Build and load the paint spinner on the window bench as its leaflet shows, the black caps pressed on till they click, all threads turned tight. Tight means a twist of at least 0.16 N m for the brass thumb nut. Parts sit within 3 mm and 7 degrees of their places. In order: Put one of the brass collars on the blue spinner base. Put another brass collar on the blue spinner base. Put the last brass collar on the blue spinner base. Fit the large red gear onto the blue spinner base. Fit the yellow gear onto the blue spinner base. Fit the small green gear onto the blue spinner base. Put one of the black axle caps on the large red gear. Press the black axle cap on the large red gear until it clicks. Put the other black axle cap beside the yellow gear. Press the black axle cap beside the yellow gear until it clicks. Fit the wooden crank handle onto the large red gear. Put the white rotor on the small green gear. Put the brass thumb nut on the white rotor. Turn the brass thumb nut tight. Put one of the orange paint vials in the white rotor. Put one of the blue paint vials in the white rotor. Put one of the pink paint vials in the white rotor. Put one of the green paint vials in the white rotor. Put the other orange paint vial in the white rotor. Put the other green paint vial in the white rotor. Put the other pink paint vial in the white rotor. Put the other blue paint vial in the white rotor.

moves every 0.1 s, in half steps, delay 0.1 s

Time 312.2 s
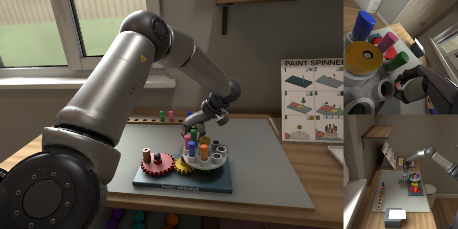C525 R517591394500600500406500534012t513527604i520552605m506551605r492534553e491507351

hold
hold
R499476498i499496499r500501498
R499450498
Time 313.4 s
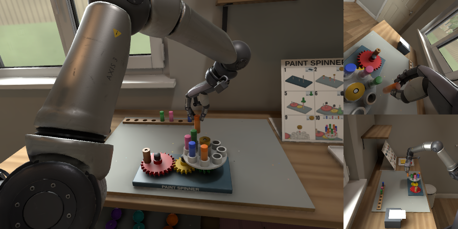C525 R519566390500600500416500555012t513526605i520551605m506550605r492535549e484494342

R516490471500552500500
R516500471500550500500
R515512475500546500500
R512520478500538500500e490492489
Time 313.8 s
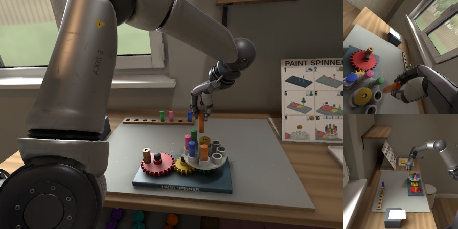C525 R522564385500600500435500576012t513526605i520551605m506550605r492535549e479490338

R508518485500526498500
hold
hold
hold
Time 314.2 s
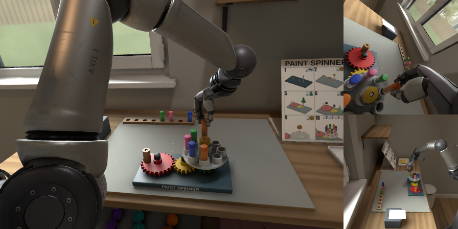C525 R524567383501600501449500586012t513526605i520551605m506550605r492535549e478489337

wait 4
R499502498501500502500
R500506498503500503500
R500510498
R500510498
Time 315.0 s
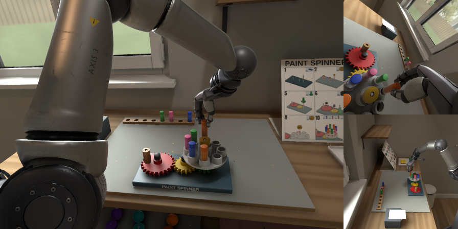C525 R524567383500600501449499586012t513526605i520551605m506550605r492535549e479489337

R499510498502500500500
R498510500
R498514500
R500516500
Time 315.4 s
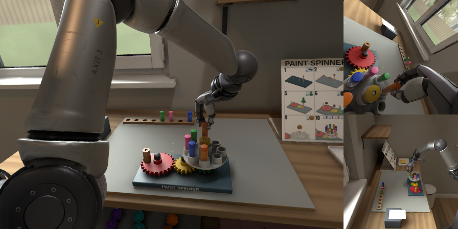C525 R524569382500600502449498586012t513526605i520551605m506550605r492535549e480489337

R499520498
R499520498
R499514498
hold
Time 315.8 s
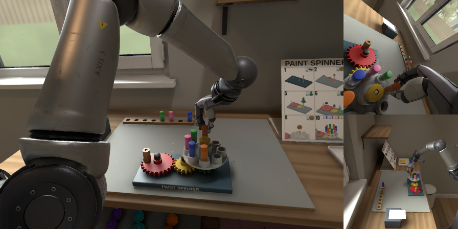C525 R524572382500600502449498586012t513526605i520551605m506550605r492535549e481490338

hold
hold
hold
Rt502506498i499497499
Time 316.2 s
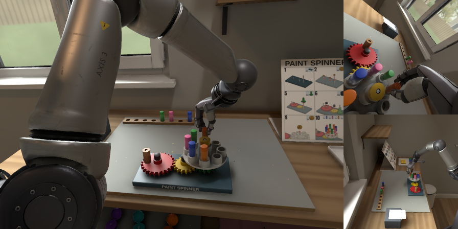C525 R524573382500600502449498586012t513526605i520551605m506550605r492535549e481490338

Rt501503499i500498499m500498499
Rt499500500i500501500m500501500
Rt499498500i500502500m500502500
Rt499497500i500503500m500503500
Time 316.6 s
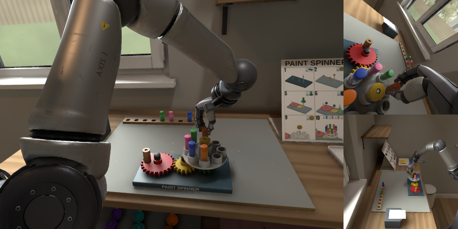C525 R524573382500600502449498586013t513525605i520552605m506550605r492535549e481490338

Rt500496500i500504500m500504500
Rt500496500i500505500m500506500r500500502
Rr500499504
Rr500499504
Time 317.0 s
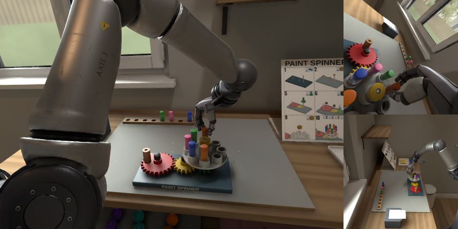C525 R524573382500600502449498586023t513521605i520557605m506556605r492535550e481490338

Rr500499504
hold
hold
R495480505500502500500t500499500i500502500m500502500
R490462516500506500500
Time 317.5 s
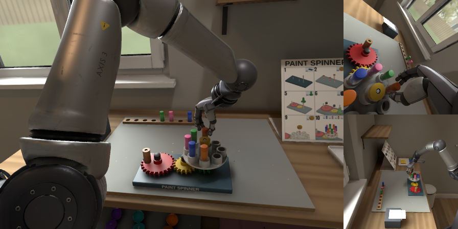C525 R524573382500600502449498586025t513520605i520558605m506558605r492533555e481490338

R476456546500514500500
R460464577500524500500t500499500
R446478606498530500500e441514530
R438490625498534500500
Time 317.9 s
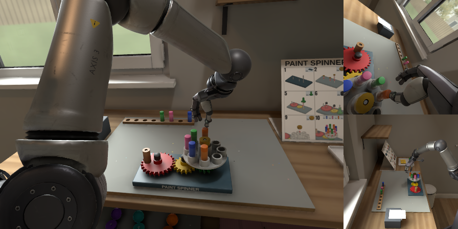C525 R522568388500600502455498589028t512520605i520560605m506560605r492533555e476490339

R434498632498536500500
R431504633500534500500
R431510633500532500500
R431516633500530500500
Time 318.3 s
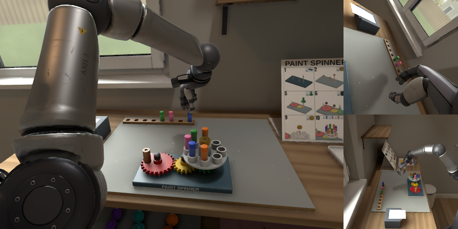C525 R512567408500600501472499596028t512519605i520560605m506560605r492533555e466495346

R431520633500528500500
R431526633502526500500
R432532631502522500500
R435540628502520500500
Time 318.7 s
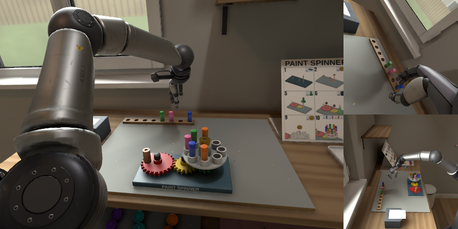C525 R504569427500600500486500599028t512519605i520560605m506560605r492533555e459505355

R443548613500516500500
R451552597500512500500
R464554569502508500500
R477550544
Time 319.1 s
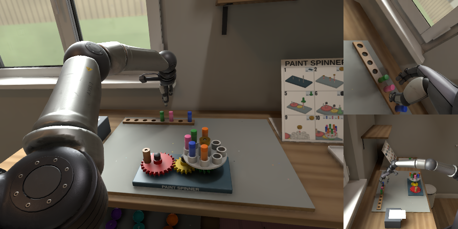C525 R493577449500600499497501600028t512519605i520560605m506560605r492533555e459520363

R488536522
hold
hold
hold
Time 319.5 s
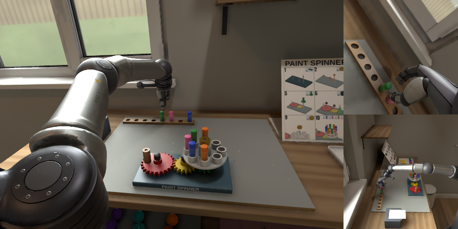C525 R490583455500600500499500600028t512519605i520560605m506560605r492533555e461528365

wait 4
R501496496
hold
hold
hold
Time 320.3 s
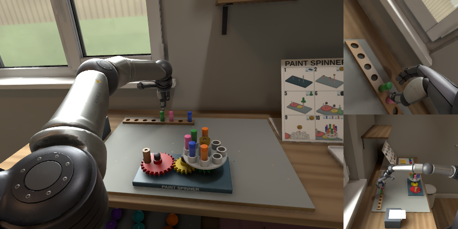C525 R490584455500600501499499600028t512519605i520560605m506560605r492533555e461528365

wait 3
R492512500
R487528503
R484538504
R488536505t500501500i500499500m500499500
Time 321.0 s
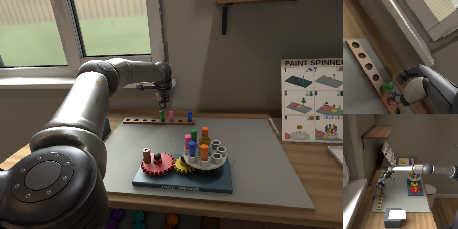C525 R489586455500600500499500600028t512519605i520560605m506560605r492533555e460529366

R491526502t501506499i499497499m500497499r500501499
R496516499t500501500i500499500m500499500r500501500
Ri500499500m500499500r500500501
R499502498
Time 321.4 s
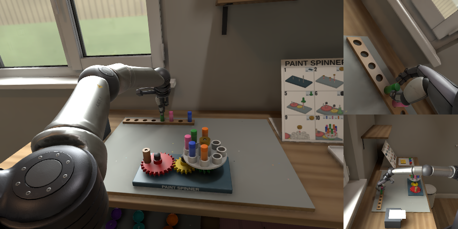C525 R488591456500600500499500600024t513522604i520558605m506558605r492534555e460532366

hold
Rt500504500i500496500m500496500
Rt500505500i500495500m500495500
R499498498t500505500i500495500m500495500
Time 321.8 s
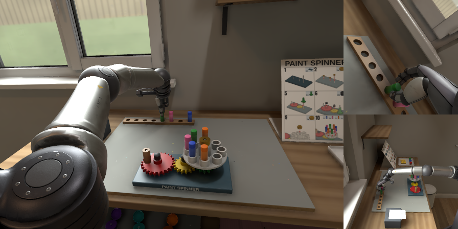C525 R488591456500600501499499600022t513522605i520556605m506556605r492534556e460532366

Rt500504500i500495500m500495500
Rt500504500i500495500m500495500
Rt500501500i500495500m500495500
Rt500502499i499499499m500499499
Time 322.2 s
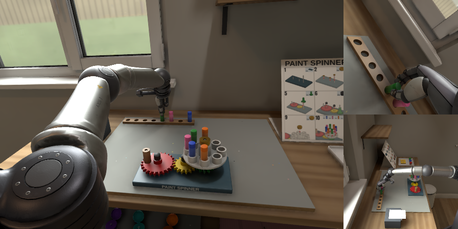C525 R488591456500600501499499600013t513525605i520551606m506551606r492534556e460532366

Rt501507498i499498499m499498499r500500498
Rt501508498
Rr500500497
Ri500497499
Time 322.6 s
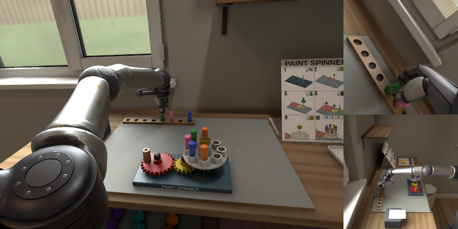C525 R488591456500600500499500600012t513526604i520551605m505551606r492534554e460532366

Rm500497499r500500498
Rr500500498
hold
hold
R501476496t500506498r500501499
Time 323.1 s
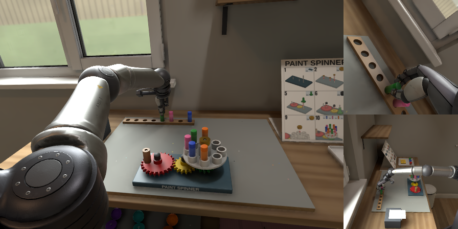C525 R488591456500600500499500600012t513527604i520551605m505551606r492534552e460532366

R504452493
R517430475500502500500
R535422453500504500500e491428477
R553424427500506500500
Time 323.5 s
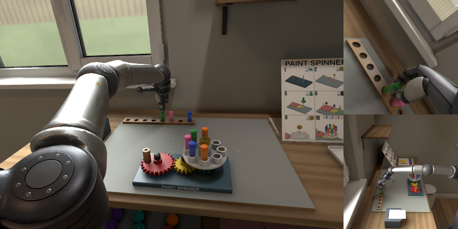C525 R489586455500600500499500600012t513527604i520551605m505551606r492535550e460529366

R569432408500506500500
R576442395500506500500
R580450388498508500500
R581456384498508500500
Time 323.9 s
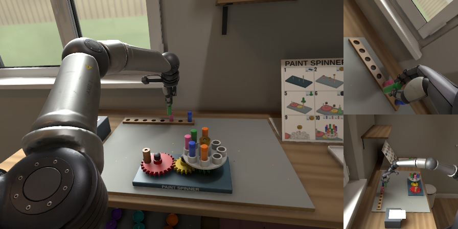C525 R499575443500600501502499600012t513527604i520551605m505551606r492535550e458515360

R581462382498510500500
R580466380500512500500
R578470377500512500500
R577472375500514500500e524442454
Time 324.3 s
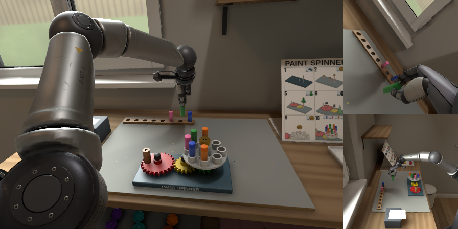C525 R512569425500600501508499600012t513527604i520551605m505551606r492535550e459504354

R575476374500514500500
R572480372498516500500
R568482371498516500500
R560484367498518500500
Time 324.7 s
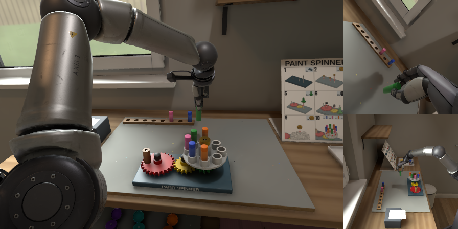C525 R522565407500600501514499599012t513527604i520551605m505551606r492535550e463495346

R553488365500518500500
R541492362500520500500e513462450
R526498362500518500500
R501504372500516500500
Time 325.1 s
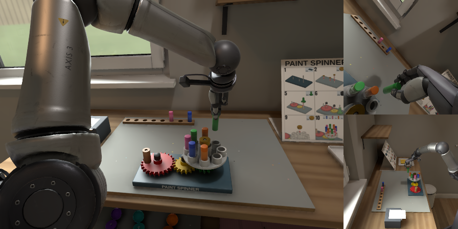C525 R533563384500600501525499597012t513527604i520551605m505551606r492535550e466489339

R478510389498514500500
R464514421
R463516449
R474514473
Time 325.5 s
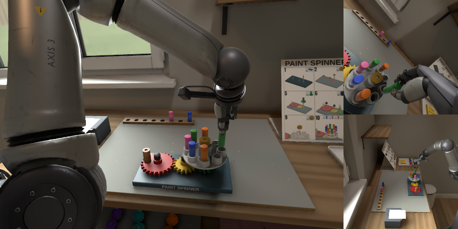C525 R532565365500600501533499594012t513527604i520551605m505551606r492535550e463485332

R485508486
hold
hold
hold
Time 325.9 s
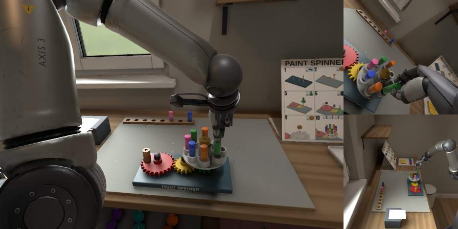C525 R529566362500600500533500594012t513527604i520551605m505551606r492535550e461484331

hold
Rt500505499i499496499m500497498r500501499
hold
R497500503
hold
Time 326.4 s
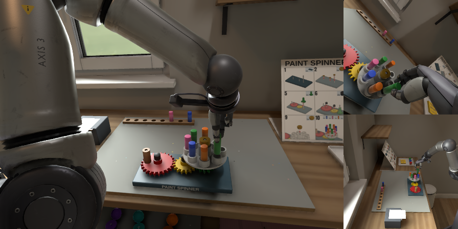C525 R528566362500600500533500594012t512526604i520550605m505551605r492535550e461484331

hold
hold
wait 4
R499502498501500504500
R499508496502500507500
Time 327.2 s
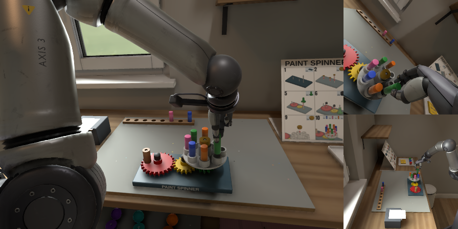C525 R528567363500600500533500594012t512526604i520550605m505550605r492536550e461484331

R501510496
R500510498
R499510498
R496512499e505508514
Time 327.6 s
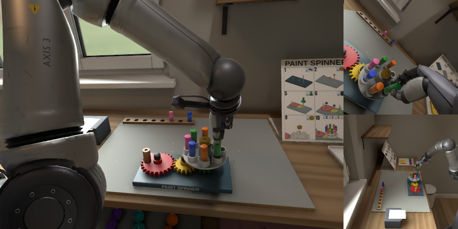C525 R529568362497600501533500594012t512526604i520550605m505550605r492536550e463484331

R498514500e501512521
R498518500e501516527
R498520500
R498520500
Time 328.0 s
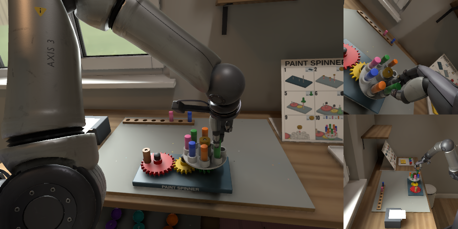C525 R528570362497600501533500594012t512526604i520550605m505550605r492536550e464485333

hold
R499508498
hold
hold
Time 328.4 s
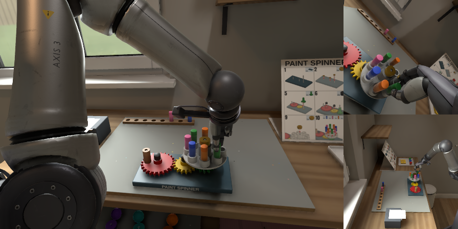C525 R528573362497600501533500594012t512526604i520550605m505550605r492536550e465486335

hold
R498498500t500505499i499498500m500499500
Rt500502500i500499500
Rt500499500i500501500m500501500
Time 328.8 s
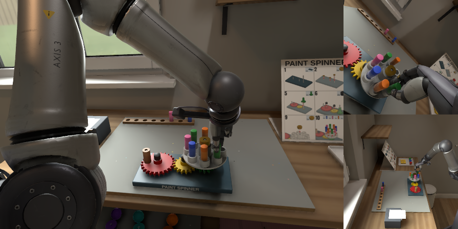C525 R528573362497600501533500594012t512526604i520551606m505551605r492536550e465486335

Rt500498500i500502500m500502500
Rt500496500i500504500m500503500
Rt500495500i500505500m500504500
Rt501497500i500505500m500505500r500499503
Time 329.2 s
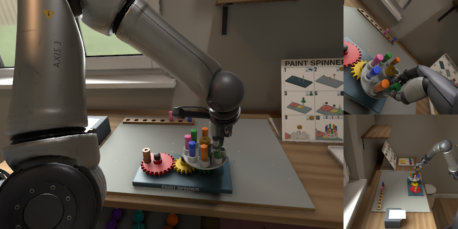C525 R528573362497600501533500594018t512523605i520553606m505553605r492536550e465486335

Rr500499504
Ri500502500r500499504
Rr500499503
Rm500501500
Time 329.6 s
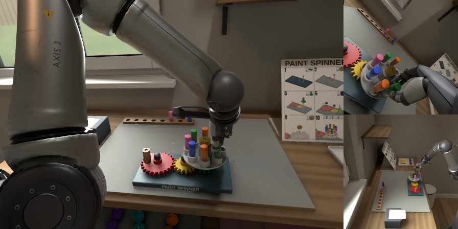C525 R528573362497600501533500594024t513521605i520557606m505557605r492534553e465486335

hold
Rr500500501
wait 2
R497480503t500498500i500502500m500501500
R493462513500498500500
R483456541500492500500m500501500
R474464572500488500500
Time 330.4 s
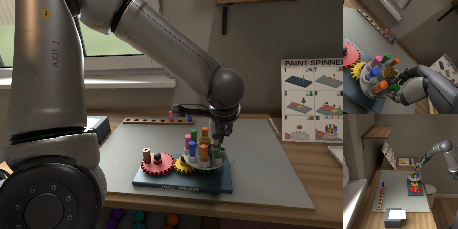C525 R528571363497600501533500594027t513519605i520559606m505559605r492534555e463486335

R466478601499484498500
R460486620499482498500
R457494629500480498500
R454498633500480498500
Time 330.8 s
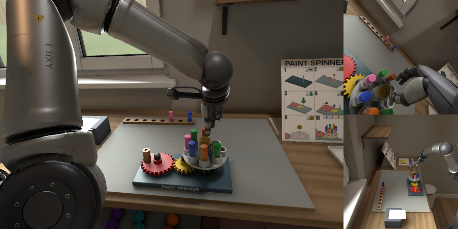C525 R524567376498600500526500597028t512519605i520560606m505559605r492534555e458489338

R454502633500482498500
R454506633500484498500
R452510632502484499500
R452512632502484499500
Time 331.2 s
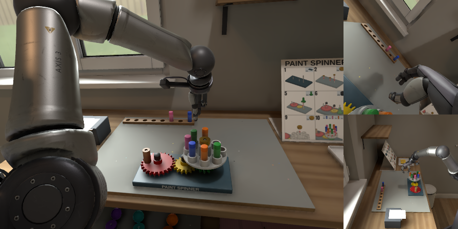C525 R519567395499600500517501599028t512519605i520560606m505559605r492534555e456495344

R454514633502486499500
R455516631500486498500
R455520631500488500500
R455526629502490500500
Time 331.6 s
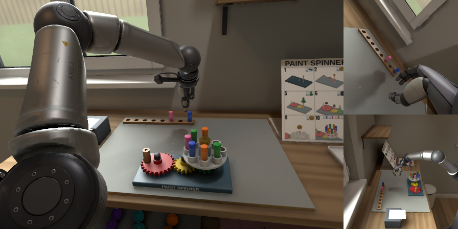C525 R511569419500600500508500600028t512519605i520560606m505559605r492534555e456503352

R456530627502490500500
R459536622502492499500
R462542608502494499500
R469546591502496499500
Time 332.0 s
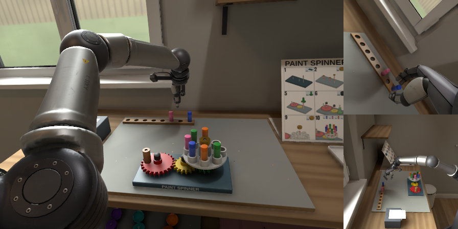C525 R505573437500600499503501600028t512519605i520560606m505559605r492534555e460515360

R477548566
R485544542502498500500
R493530521
R496516509
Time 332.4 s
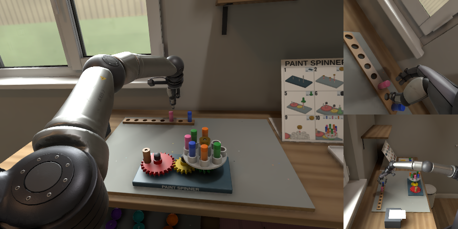C525 R500581452500600500500500600028t512519605i520560606m505559605r492534555e465527365

hold
R498500500
hold
hold
